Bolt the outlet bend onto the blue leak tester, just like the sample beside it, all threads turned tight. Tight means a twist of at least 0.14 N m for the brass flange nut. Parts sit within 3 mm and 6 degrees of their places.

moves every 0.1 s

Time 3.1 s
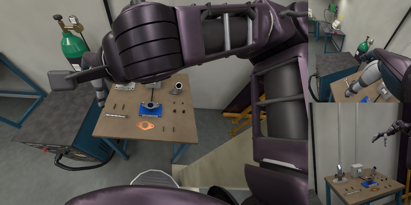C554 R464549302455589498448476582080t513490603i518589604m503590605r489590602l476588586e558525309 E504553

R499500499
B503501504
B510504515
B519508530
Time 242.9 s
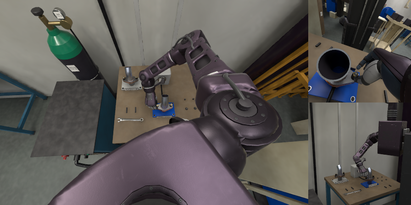C566 R505661319534594495485501401010t505521605i513552605m505537562r492534556l482533551e536572338 E468566

R498500506t509506500
Rt505505499
Rt501502500
Rt499500500
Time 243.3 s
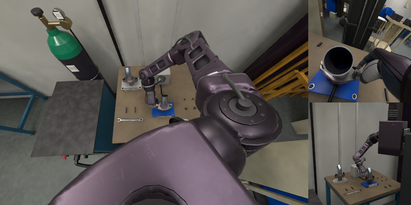C566 R504661321534594495485500401004t514527604i513552605m505537562r492534556l482533551e534573338 E468566

hold
R501499500
R507499503
R510499506
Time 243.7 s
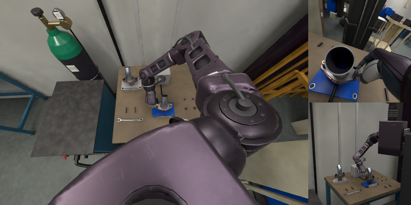C566 R505661322534594495485500401005t513527605i513553606m505537562r492534556l482533551e535573338 E468566

R498500507i500499500
R481500504e481502500
R477500492
R484499484i499494498
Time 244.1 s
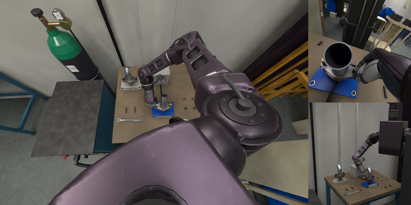C566 R501661323534594495485500401006t513527605i513555606m505537562r492534556l482533551e530574339 E468566

R507500483
R523500490i500499500
R524499504
R514500514t508505500i500501500
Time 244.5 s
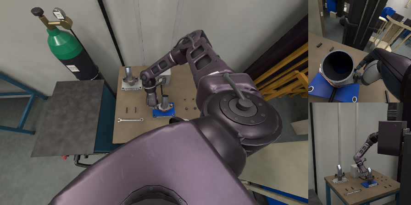C566 R507661319534594495485500401009t509523605i513552605m505537562r492534556l482533551e537572338 E468566

R492499515t505505499
R475500507t501501500e477503500
R476500493
R485499485i499495499
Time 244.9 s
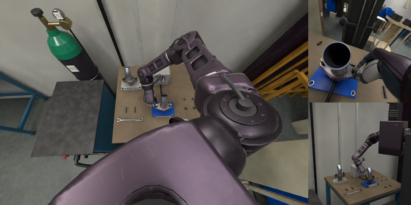C566 R501661323534594495485500401006t513527605i513554605m505537562r492534556l482533551e530573339 E468566

R508500483i500497500
R524500490i500499500
R524499504
R515500513t508505500
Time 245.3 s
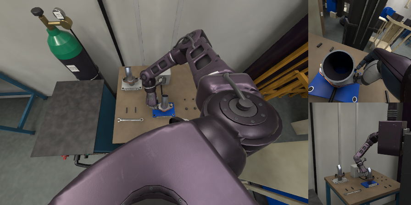C566 R507661320534594495485500401008t509523605i513552605m505537562r492534556l482533551e537572338 E468566

R492500514
R476500508
R476499493t500500499e481501500
R485499484t499500500
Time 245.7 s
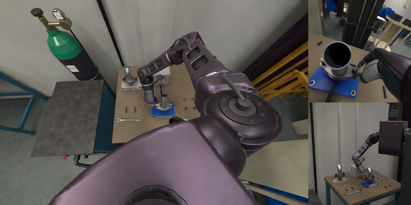C566 R501661323534594495485500401006t513527605i513554606m505537562r492534556l482533551e531574339 E468566

R508500483
R522500490
R516499500
R503500506t509505500
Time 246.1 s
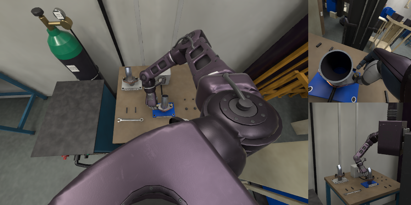C566 R506661319534594495485500401010t507521605i513552605m505537562r492534556l482533551e536572338 E468566

R495500505t509507499
hold
Rt501502499
Rt499501499
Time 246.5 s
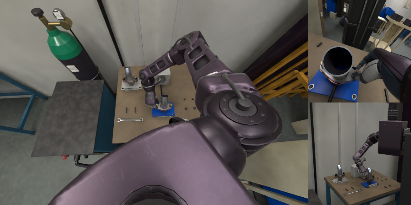C566 R504661321534594495485500401005t515527605i513552605m505537562r492534556l482533551e534573338 E468566

R500499499t498501499
Rt498496500i500504500
Rt498496500
hold
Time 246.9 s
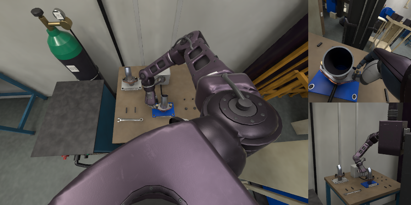C566 R504661321534594495485500401009t513524604i513555605m505537562r492534556l482533551e534573338 E468566

hold
R499497499
R498493499500498500500
R495488499500496500500
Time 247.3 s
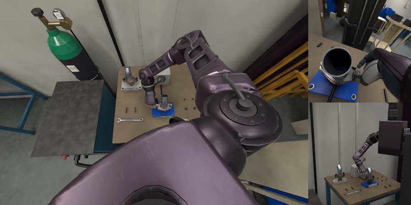C566 R504660321534594495486500401011t513523604i513556605m505537562r492534556l482533551e534572339 E468566

R491485499500493500500
R488485498500491500500
R488487498500491499500e484490503
R490490498500492499500e486493502
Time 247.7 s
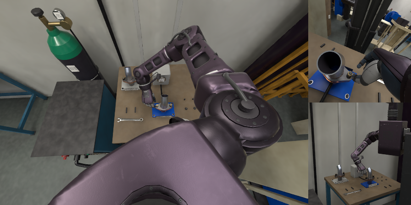C566 R500655321535594499497500400011t513523604i513556605m505537562r492534556l482533551e530569340 E468566

R493493499500494500500
R496495499
R498498499500499500500
hold
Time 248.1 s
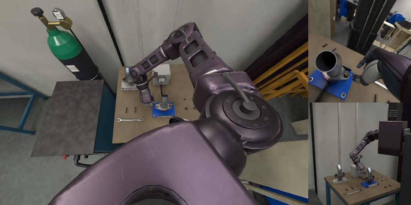C566 R498652321535594501502500400011t513523604i513556605m505537562r492534556l482533551e527568340 E468566

hold
hold
R501501499500502500500
R503503499500506500500
